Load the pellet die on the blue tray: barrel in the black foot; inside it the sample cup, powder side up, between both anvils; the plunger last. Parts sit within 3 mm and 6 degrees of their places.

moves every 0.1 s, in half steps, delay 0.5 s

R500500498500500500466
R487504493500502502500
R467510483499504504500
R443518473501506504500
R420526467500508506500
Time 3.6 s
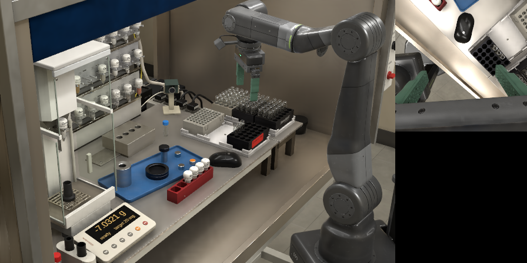C527 R542697691500600500473500596110e600629619

R409532462498510508500
R407532462498510510500
R407530460499510510500
R407530460499510510500
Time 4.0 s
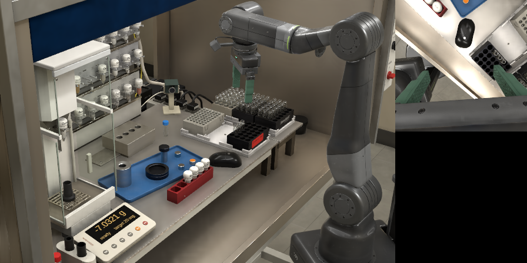C527 R537699688499600500475500597093e599629620

R405530461499510510500
R407530462499510510500
R407532460499510510500
R407530462499510510500
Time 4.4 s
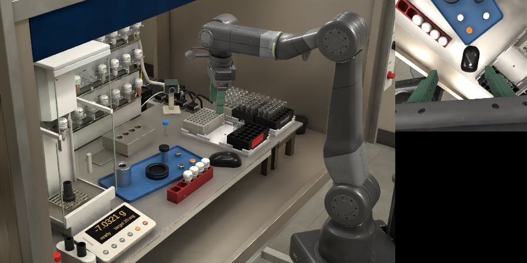C527 R517706680493600499482500598076e592630622

R407530462498510510500
R409530462498510510500
R409534462499510510500
R410538465500510508500
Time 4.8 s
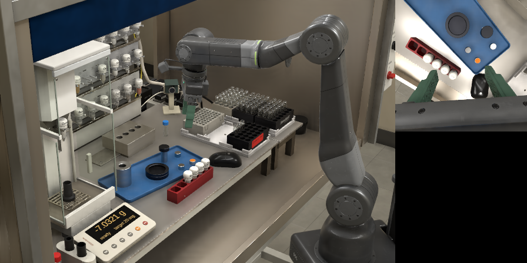C527 R496713672487599500490499600076e581632624

R415546468500508508500
R422556474499508510500
R443556481
R468546490499502504500
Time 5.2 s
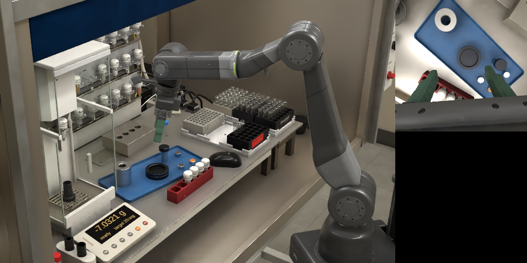C527 R473721662480598500499499600076e565638624

R486528497
R498510500
R502500500
hold
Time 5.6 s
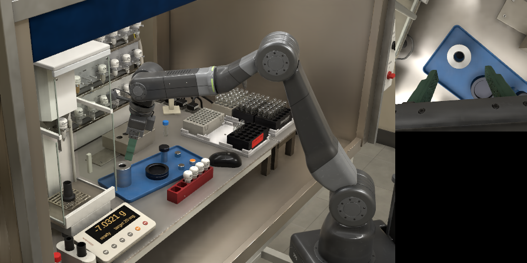C527 R457732657475597501504500600076e554644623

hold
hold
hold
R505496497
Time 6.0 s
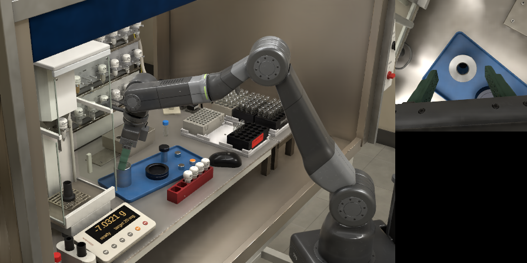C527 R454737656474597501505500600076e549647624

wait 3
R500512502
R499526504
R495538503
R494538500
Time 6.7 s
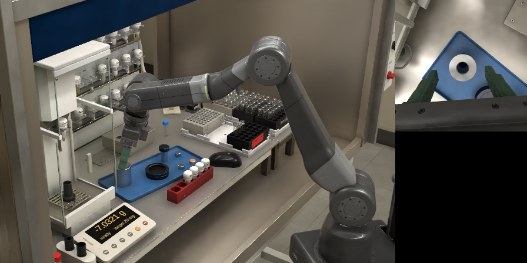C527 R454737656474597501505500600076e550646624

R494530499
R496522499
hold
R502502499
R502498499500500500460
